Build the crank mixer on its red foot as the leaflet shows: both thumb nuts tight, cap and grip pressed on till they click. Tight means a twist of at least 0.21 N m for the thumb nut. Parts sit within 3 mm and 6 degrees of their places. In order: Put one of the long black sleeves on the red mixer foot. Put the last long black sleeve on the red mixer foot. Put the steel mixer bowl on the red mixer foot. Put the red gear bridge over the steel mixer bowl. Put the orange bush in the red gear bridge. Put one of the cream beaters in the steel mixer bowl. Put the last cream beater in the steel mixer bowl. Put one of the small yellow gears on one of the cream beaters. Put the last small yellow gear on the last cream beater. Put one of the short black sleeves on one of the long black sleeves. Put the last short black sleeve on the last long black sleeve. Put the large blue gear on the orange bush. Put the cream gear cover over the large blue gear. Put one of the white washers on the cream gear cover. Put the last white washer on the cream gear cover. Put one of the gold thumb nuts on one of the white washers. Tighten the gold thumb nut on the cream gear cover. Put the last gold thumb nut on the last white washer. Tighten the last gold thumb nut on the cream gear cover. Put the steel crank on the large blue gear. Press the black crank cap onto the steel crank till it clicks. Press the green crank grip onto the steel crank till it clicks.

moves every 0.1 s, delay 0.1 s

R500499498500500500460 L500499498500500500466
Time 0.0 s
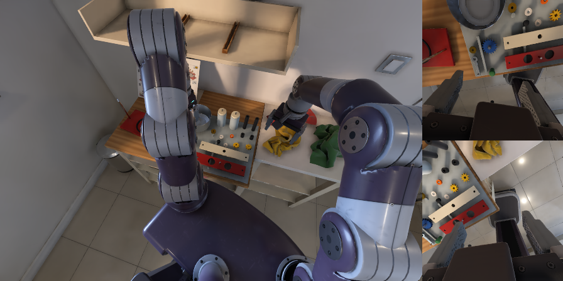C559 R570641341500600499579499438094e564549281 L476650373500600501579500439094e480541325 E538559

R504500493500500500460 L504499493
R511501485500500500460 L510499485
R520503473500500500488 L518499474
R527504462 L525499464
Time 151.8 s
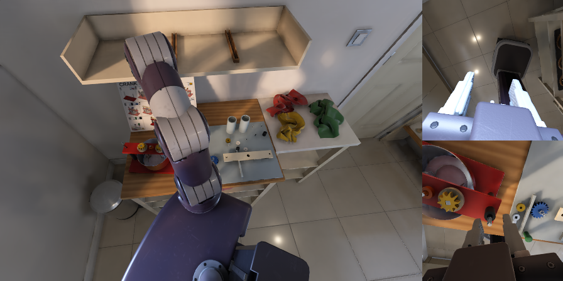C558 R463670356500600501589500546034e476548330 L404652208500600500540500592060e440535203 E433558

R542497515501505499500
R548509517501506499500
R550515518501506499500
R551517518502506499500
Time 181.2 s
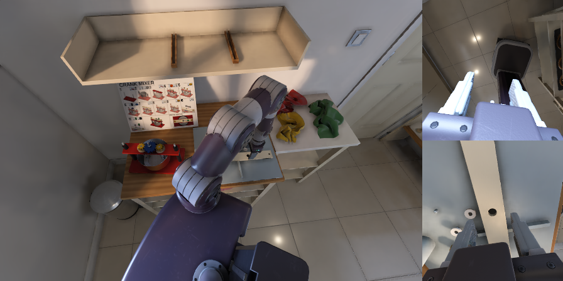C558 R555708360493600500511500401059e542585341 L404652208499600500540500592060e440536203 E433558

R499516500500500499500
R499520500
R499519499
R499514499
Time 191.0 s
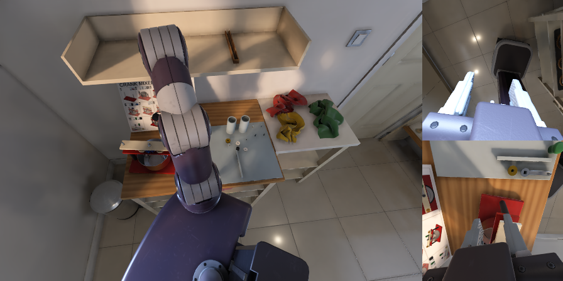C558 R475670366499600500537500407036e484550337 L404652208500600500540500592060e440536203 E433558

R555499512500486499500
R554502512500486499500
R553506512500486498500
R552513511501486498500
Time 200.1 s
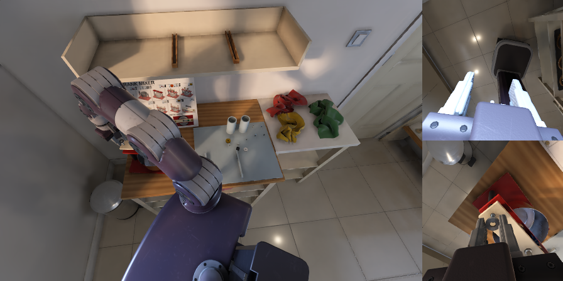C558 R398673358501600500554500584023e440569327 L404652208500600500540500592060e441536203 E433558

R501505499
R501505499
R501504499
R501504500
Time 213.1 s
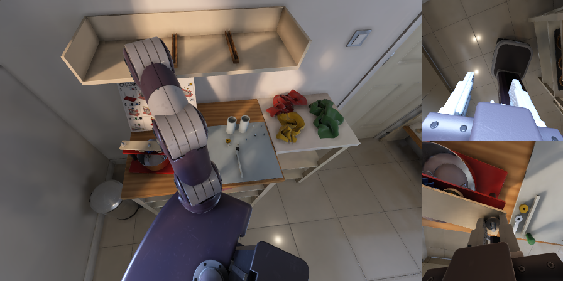C558 R460679355501600500588500547023e470556334 L404652208499600500540500592060e441536203 E433558

hold
R500500499500500500514
R500500499500500500513
hold
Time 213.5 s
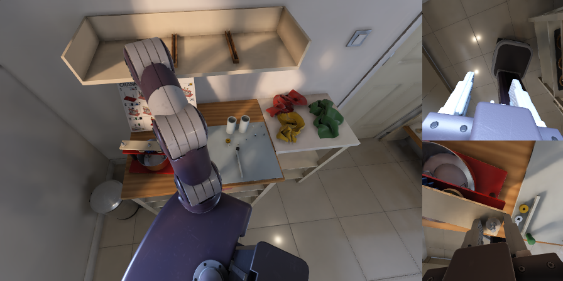C558 R460679355501600500588500547036e470556335 L404652208499600500540500592060e440536203 E433558

hold
R501494499
R501485499
R502478500
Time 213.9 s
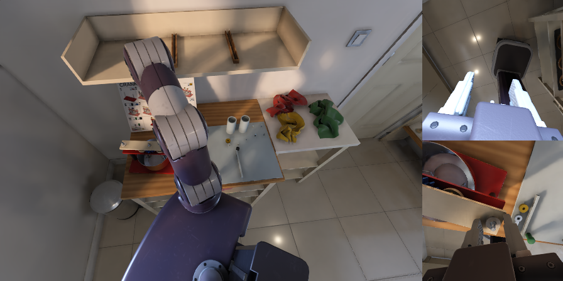C558 R460677355501600500588500547036e471554333 L404652208500600500540500592060e441536203 E433558

R505477502
R513485505500501500500
R524498510500502500500
R534511515500503500500
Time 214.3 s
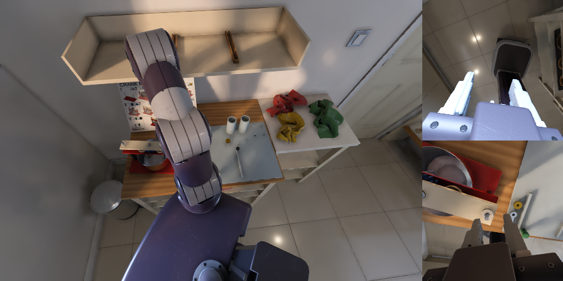C558 R466671358500600500589500546036e477550331 L404652208500600500540500592060e441536204 E433558

R541519519500503500500
R545522521500503499500
R547523521500504499500
R547522520501504499506
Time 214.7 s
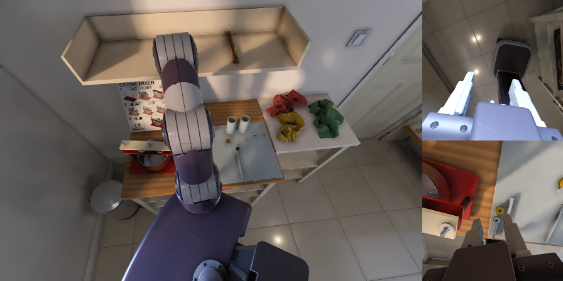C558 R484680366500600499591501541036e487557341 L404652208500600500540500592060e440536203 E433558

R547522520501503499500
R547522520501503499500
R547523520501504499500
R547523521501504499500
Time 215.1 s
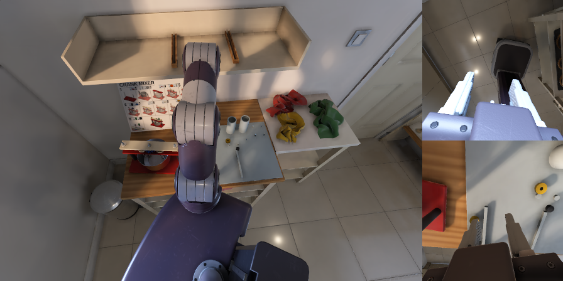C558 R504690374499600499593501536042e501567350 L404652208500600500540500592060e440536203 E433558

R547522521501503499500
R545522520501503499500
R541520518501503499500
R534521514500503499500
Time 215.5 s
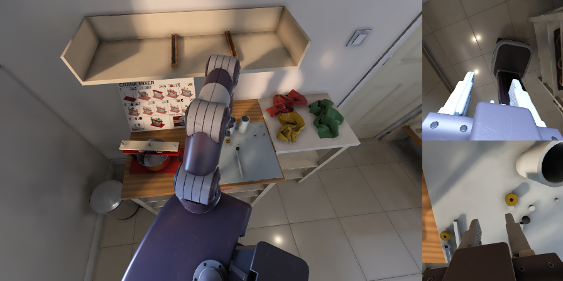C558 R522699383499600499595501532042e514579354 L404652208499600500540500592060e440536203 E433558

R523524510
R512523505501501499500
R504518501
R500510500
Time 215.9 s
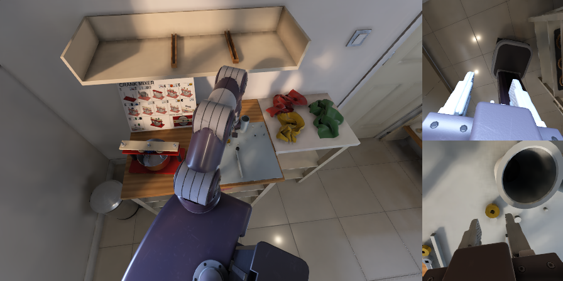C558 R529708385499600499595501530042e518589356 L403652207499600500540500592060e440536203 E433558

R499504499
hold
hold
hold
R500507500
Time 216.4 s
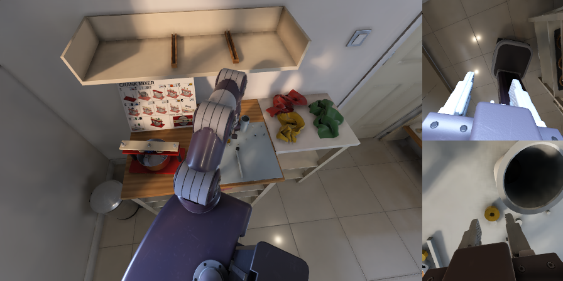C558 R529710386500600499595500530042e518590357 L404652208499600500540500592060e440536203 E433558

R499516500
R499520499
R500519499
R500514499
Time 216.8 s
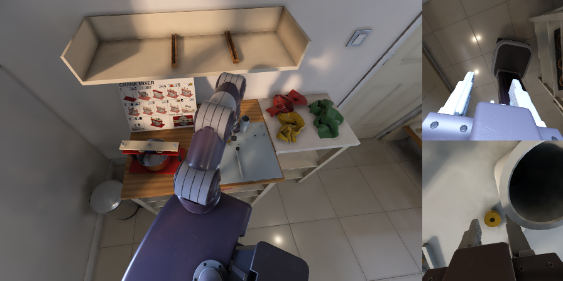C558 R529717386500600499595501530042e519597358 L404652208499600500540500592060e440536203 E433558

R500508499
R500503499
hold
hold
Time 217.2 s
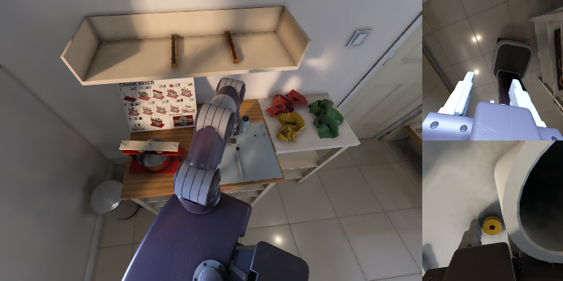C558 R529720386500600499595500530042e519599358 L404652208499600500540500592060e440536203 E433558

R499499500500500500460
R499499500500500500460
R500499499500500499463
R500499499
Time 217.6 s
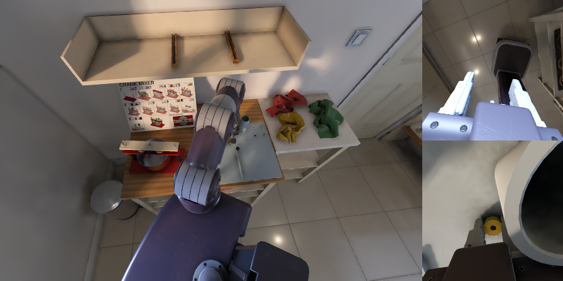C558 R529720386500600499595500530029e519599359 L404652208499600500540500592060e440536203 E433558

hold
hold
hold
R498490498
R495480497
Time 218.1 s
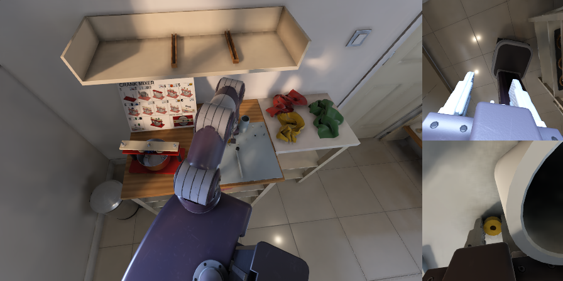C558 R528719385501600499595500530029e518598358 L404652207499600500540500592060e440536203 E433558

R486475493500499500500
R475475488500498501500
R466473484500497501500
R461471481499497500500
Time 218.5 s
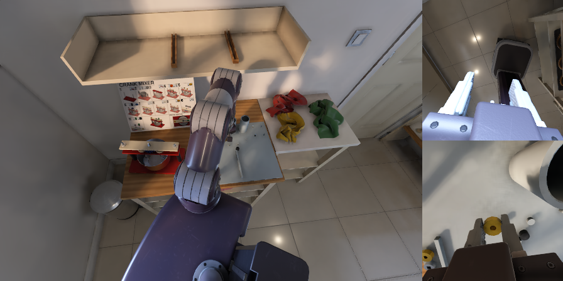C558 R519708381500600500594500533029e512586356 L403652208499600500540500592060e440536203 E433558

R458470480499497500500e471467495 Le501500500
R457471479500497500500
R459471480500497501500
R459471480499497501500
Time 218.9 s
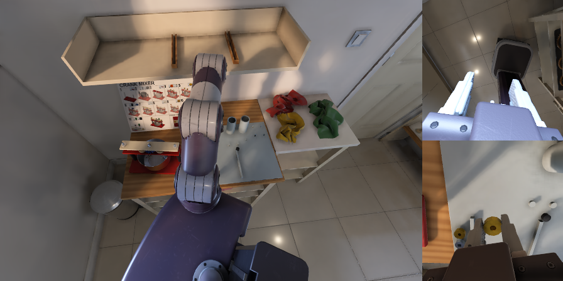C558 R502696373501600501593499537029e499572353 L404653208499600500540500592060e440537203 E433558

R458470480499497501500
R457470479499497501500
R458470480499497500500
R459471480499497500500
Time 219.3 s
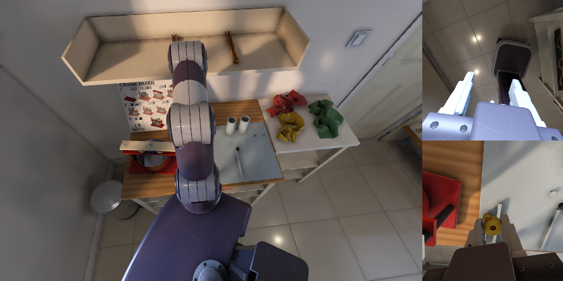C558 R484684365502600500591499541029e486560344 L404653208499600500540500592060e441537203 E433558

R459471480500497501500
R460472481500497501500
R464475483499497501500
R470480485499497501500
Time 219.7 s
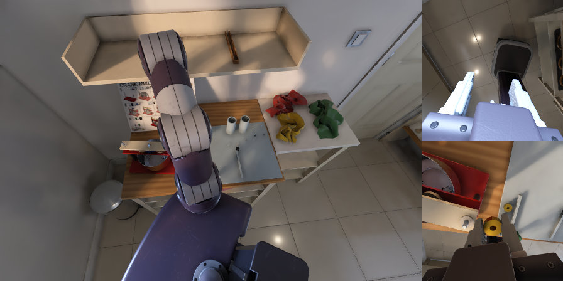C558 R468672358502600501589498545029e476551333 L404653208499600500540500592060e441537203 E433558

R478489489
R485498493499499501500
R492505497
R497509499
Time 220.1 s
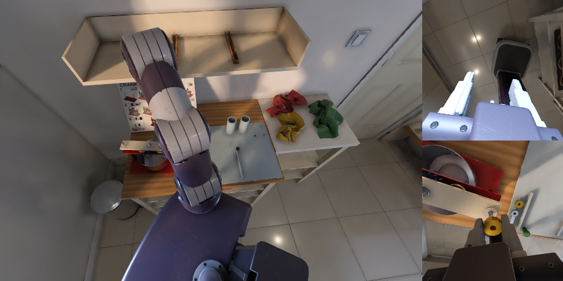C558 R461671355501600500588499547029e473550330 L404653208499600500540500592060e441537203 E433558

R500506499
hold
R501499499
hold
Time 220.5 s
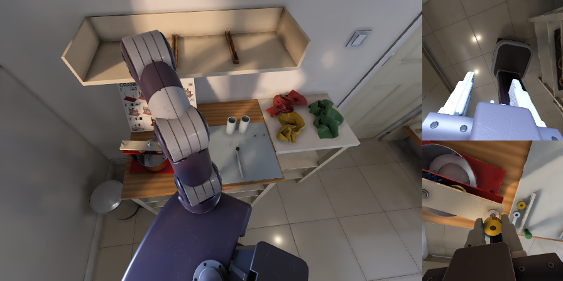C558 R460673355501600500588500547029e472551331 L404653208499600500540500592060e441537203 E433558

R500500499
R500502499
R500504500
R500504500
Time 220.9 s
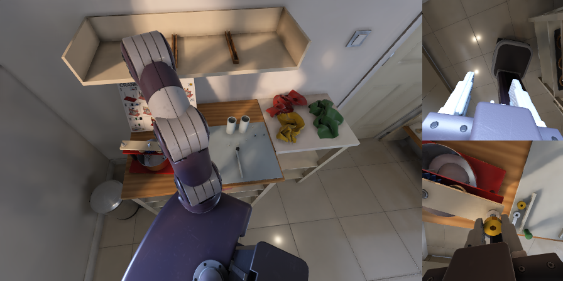C558 R460674355501600499588499547029e472552332 L404653208499600500540500592060e441537203 E433558

R500504500
R500504499
R501504499
R501504499
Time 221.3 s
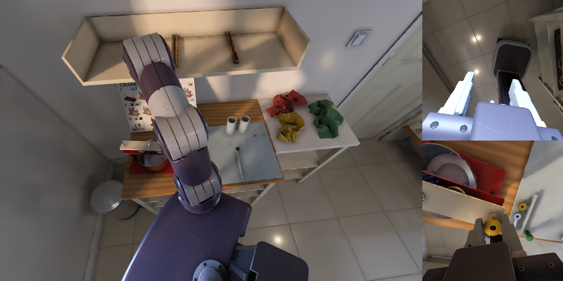C558 R460676355501600500588499547029e471553333 L404653208499600500540500592060e441537203 E433558

R501504499
hold
hold
hold
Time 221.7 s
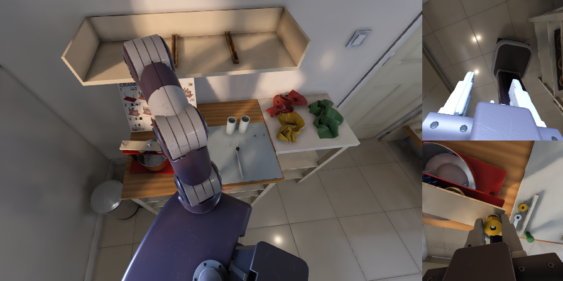C558 R460677355501600500588500547029e471554333 L404653208499600500540500592060e441537203 E433558

R500500499500523500504
R500500499500545500500
R500499499501555500500
R500499499501556500500
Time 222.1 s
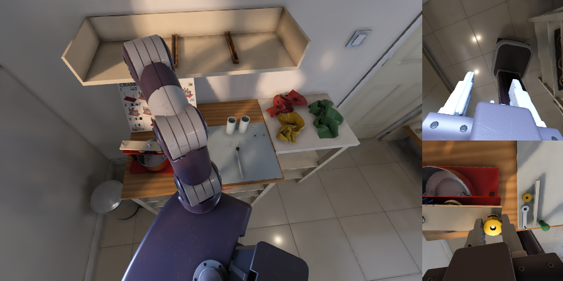C558 R460677355501600500600499496029e471554333 L404653208499600500540500592060e440537203 E433558

R500499499500555500500
R500499499500555500500
R500499499501556500500
R500499499501555500500
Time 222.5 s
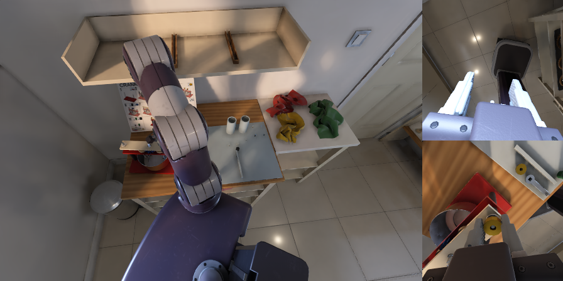C558 R460677355501600500565499424029e471554333 L404653208499600500540500592060e441537203 E433558

R500499499500554500500
R500499499500555500500
R500499499501556500500
R500499499501555500500
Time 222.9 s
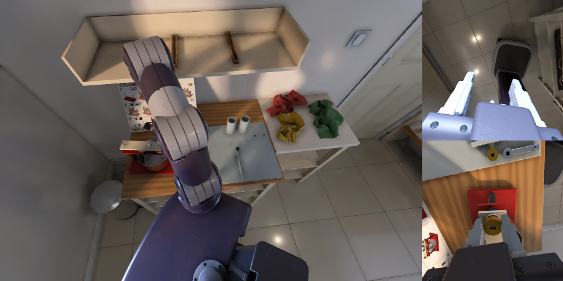C558 R460677355501600499490500401029e471555333 L404653208499600500540500592060e441537203 E433558

R500499499501555500500
R500499499501552500500
R500499499501533500500
hold
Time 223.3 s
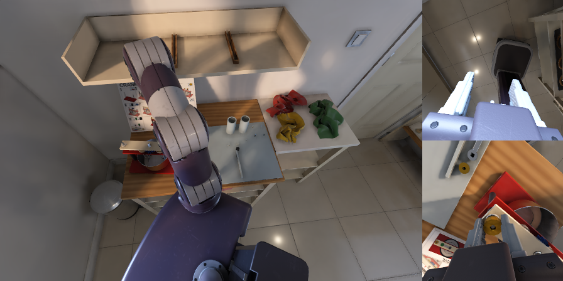C558 R460677355501600500429501429029e471555333 L404653208499600500540500592060e441537203 E433558

R500499499500502500500
hold
hold
R500499499500499500515
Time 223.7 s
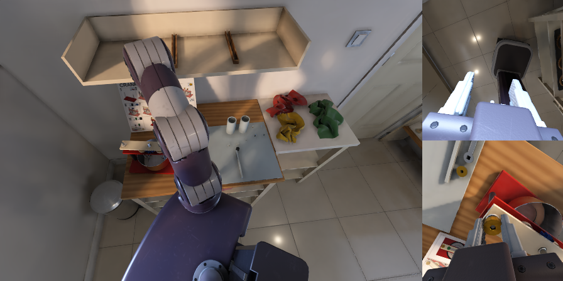C558 R460677355501600500428501431029e471555333 L404653208499600500540500592060e441537203 E433558

R500499499500500500509
hold
hold
R501500499500496500500
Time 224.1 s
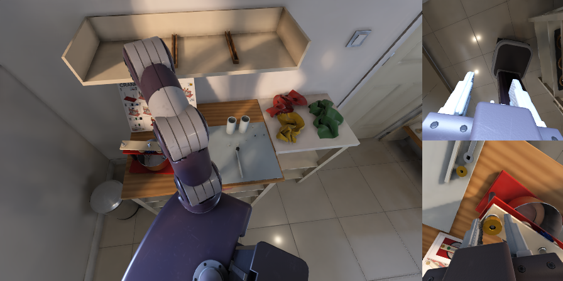C558 R460677355501600499428501431038e471555333 L404653208499600500540500592060e441537203 E433558

R501500499500477500500
R501499500500456500500
R500499500500446500500
R500499499499444500500
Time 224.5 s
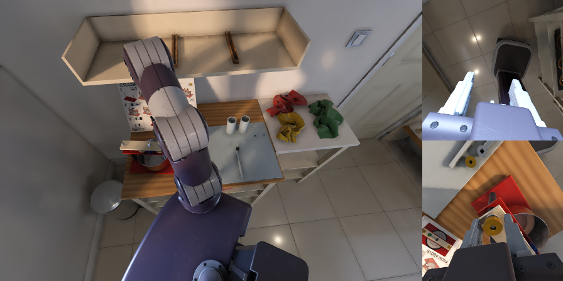C558 R460677355501600500473500404038e471555333 L404653208499600500540500592060e441537203 E433558

R501499499499444500500
R501499499499445501500
R500500499500445501500
R500500499500446500500
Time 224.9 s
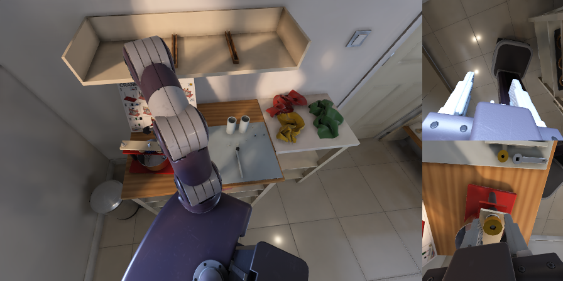C558 R460677355501600500552499415038e471555333 L404653208499600500540500592060e441537203 E433558

R500499500500445500500
R500499500499444500500
R501499499499445500500
R501499499500444500500
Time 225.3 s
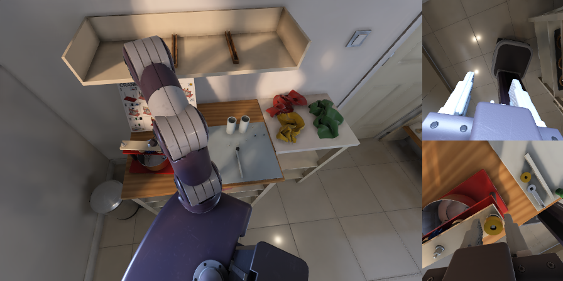C558 R460677355501600499598499480038e471555333 L404653208499600500540500592060e441537203 E433558

R501499499500444500500
R500499499500445500500
R500500500500445500500
R501500500500445500500
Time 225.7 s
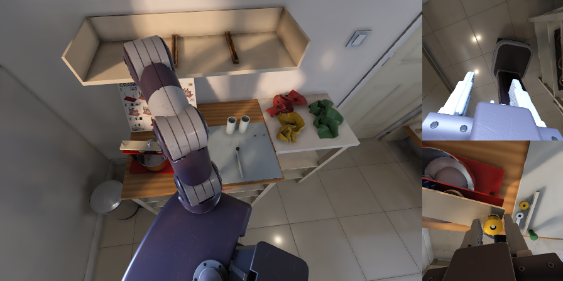C558 R460677355501600500581499559038e471554333 L404653208499600500540500592060e441537203 E433558

R501499499500445500500
R500499499500445499500
R500499499500445499500
R500499499499445500500
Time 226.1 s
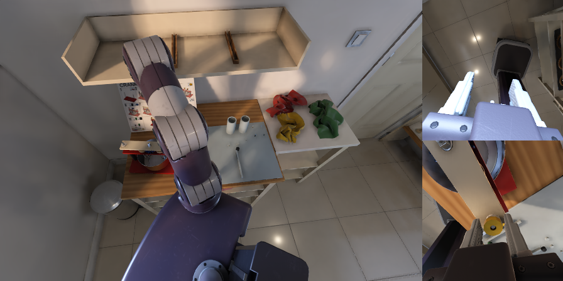C558 R460677355501600500513500599038e470554333 L404653208499600500540500592060e441537203 E433558

R501499500499444500500
R501499500500445500500
R501499499500445500500
R500499499500445500500
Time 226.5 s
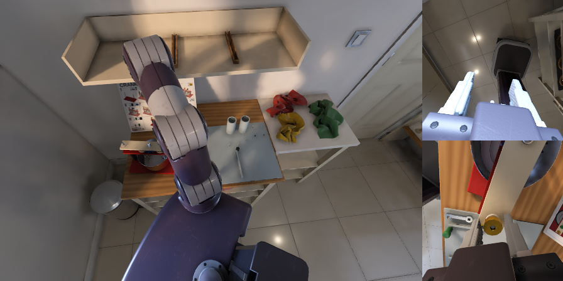C558 R460677355501600500436501577038e470554334 L404653208499600500540500592060e441537203 E433558

R500499499500445500500
R500500499500445500500
R501500499499445500500
R501499499499448500500
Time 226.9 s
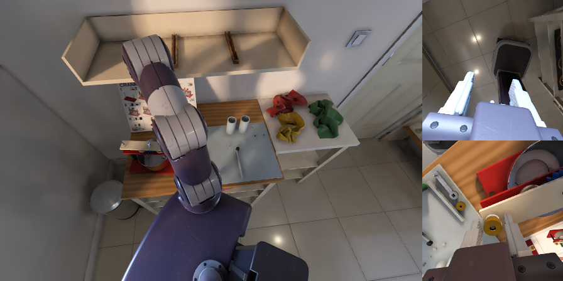C558 R460677355501600500400501505038e470554334 L404653208499600500540500592060e441537203 E433558

R501499500500467500500
R500499500
hold
R500499499500500500487
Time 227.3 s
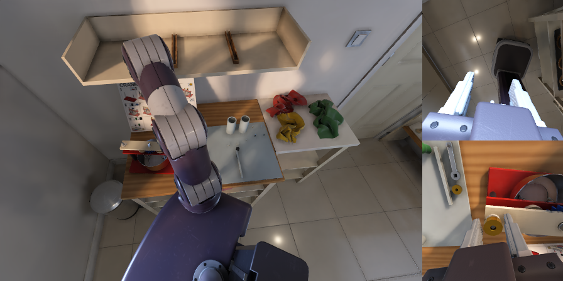C558 R460677355501600500403501476038e470554334 L404653208499600500540500592060e441537203 E433558

hold
hold
hold
R500499500500504501500
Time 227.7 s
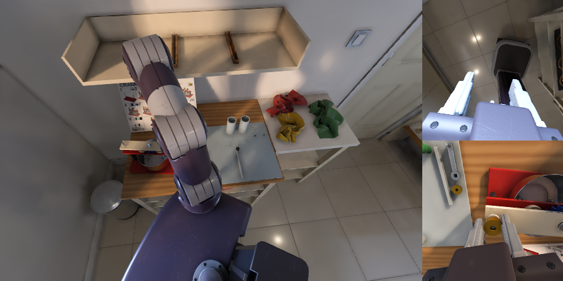C558 R460677355502600500403501476030e470554334 L404653208499600500540500592060e441537203 E433558

R500499500500523501493
R500499500501544500504
R500499500501554500500
R500499499501555500500
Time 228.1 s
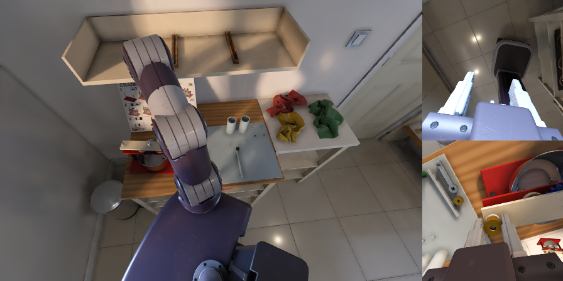C558 R460677355501600500404501530030e470554334 L404653208499600500540500592060e441537203 E433558

R500499499500554500500
R500499499500555500500
R501499499501556500500
R501499499501554500500
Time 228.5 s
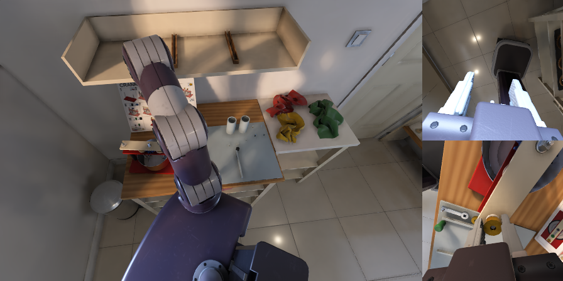C558 R460677355501600500456501590030e470554334 L404653208499600500540500592060e441537203 E433558

R501499499500554500500
R501499499500555500500
R501499499501555500500
R501499499501556500500
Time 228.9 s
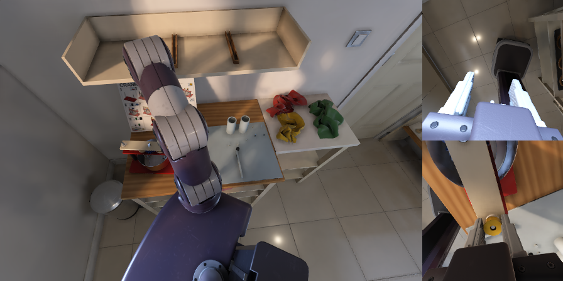C558 R460677355501600500534500594030e471555333 L404653208500600500540500592060e441537203 E433558

R501499499501556500500
R500499499500555500500
R500499499500554500500
R500499499501555500500
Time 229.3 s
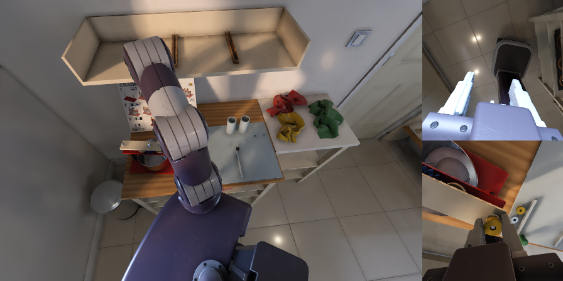C558 R460677355501600499592499539030e471555333 L404653208499600500540500592060e441537203 E433558

R500499499501555500500
R500499499501555500500
R500499499500555500500
R500499499500554500500
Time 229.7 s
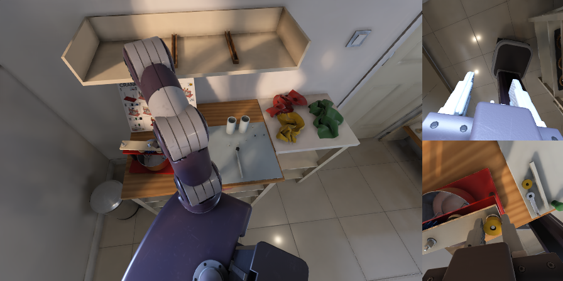C558 R460678355501600500591499459030e471555333 L404653208499600500540500592060e441537203 E433558

R500499499501555500500
R500499499501555500500
R500499499501555500500
R500499499501555500500
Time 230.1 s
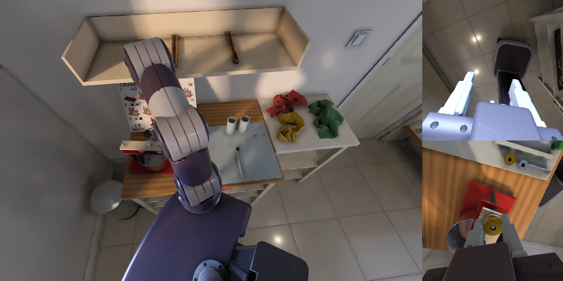C558 R460678355501600499532499405030e471555333 L404653208499600500540500592060e441537203 E433558

R500499499501555500500
R500499499501554500500
R500499499501555500500
R500499499501551500500
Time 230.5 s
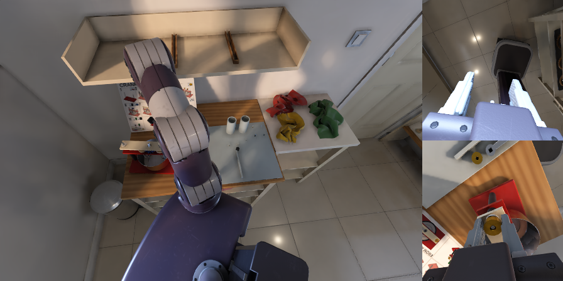C558 R460678355501600499454500411030e471555332 L404653208499600500540500592060e441537203 E433558

R500499499501533500500
hold
hold
hold
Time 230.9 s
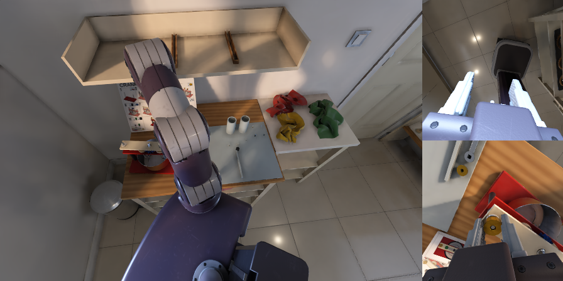C558 R460678355501600499430500429030e471555332 L404653208499600500540500592060e441537203 E433558

R500499499500500500514
R500499499501500500509
hold
R500499499500500500500
R501500499499488500500
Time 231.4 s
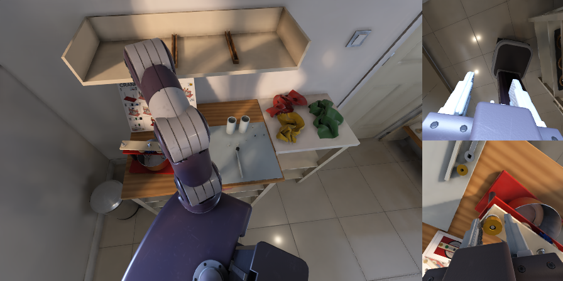C558 R460678355501600500430501429039e471555332 L404653208499600500540500592060e441537203 E433558

R501500500500466500500
R501499500500451500500e498498503 Le501500500
R500499499500446500500
R500500499499446500500
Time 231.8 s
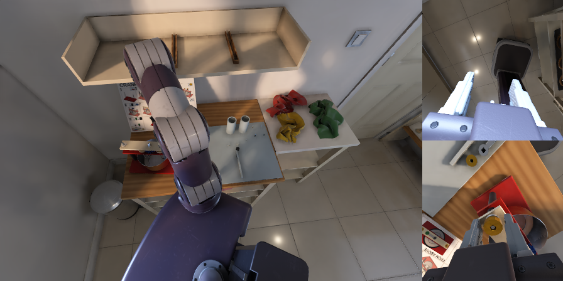C558 R460678355501600500475500403039e471555333 L404653208499600500540500592060e441537203 E433558

R500499499499445500500
R501499499500446500500
R501499499500445500500
R501499499499446500500
